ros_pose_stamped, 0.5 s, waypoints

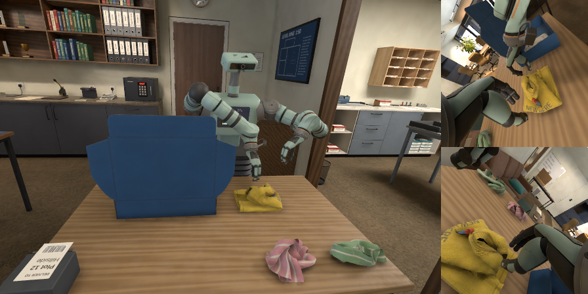R 509 36 123, -1 0 -100, 100 1 -1, 27, tips 13 19 105, 18 59 105, 4 59 105. L 486 188 193, 0 0 -100, -50 86 0, 29, tips 12 -19 105, 18 -60 105, 3 -60 105. Base. Camera 1315 -241 566, -93 14 -35, 13 99 5
right_pose: {position: {x: 0.5091, y: 0.0359, z: 0.1228}, orientation: {x: -0.703, y: -0.711, z: 0.002, w: 0.004}}
right_gripper: {position: 0.0269}
right_thumb: {thumb_x: 0.0128, thumb_y: 0.0194, thumb_z: 0.1045}
right_index: {index_x: 0.0176, index_y: 0.0587, index_z: 0.1049}
right_middle: {middle_x: 0.0037, middle_y: 0.0593, middle_z: 0.1051}
left_pose: {position: {x: 0.4863, y: 0.1881, z: 0.1925}, orientation: {x: -0.260, y: 0.966, z: 0.001, w: 0.001}}
left_gripper: {position: 0.0285}
left_thumb: {thumb_x: 0.0124, thumb_y: -0.0188, thumb_z: 0.1046}
left_index: {index_x: 0.0179, index_y: -0.0601, index_z: 0.1051}
left_middle: {middle_x: 0.0033, middle_y: -0.0598, middle_z: 0.1053}
base: {forward: 0.0000, left: 0.0000, turn_left: 0.000}

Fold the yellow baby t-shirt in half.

right_pose: {position: {x: 0.5097, y: 0.0369, z: 0.1053}, orientation: {x: -0.708, y: -0.706, z: 0.000, w: 0.006}}
right_thumb: {thumb_x: 0.0130, thumb_y: 0.0191, thumb_z: 0.1047}
right_index: {index_x: 0.0176, index_y: 0.0587, index_z: 0.1048}
right_middle: {middle_x: 0.0037, middle_y: 0.0594, middle_z: 0.1051}
left_pose: {position: {x: 0.4861, y: 0.1879, z: 0.1926}, orientation: {x: -0.260, y: 0.966, z: 0.001, w: 0.002}}
left_thumb: {thumb_x: 0.0123, thumb_y: -0.0181, thumb_z: 0.1047}
left_index: {index_x: 0.0179, index_y: -0.0606, index_z: 0.1051}
left_middle: {middle_x: 0.0035, middle_y: -0.0607, middle_z: 0.1049}
base: {forward: -0.0001, left: 0.0000, turn_left: 0.000}
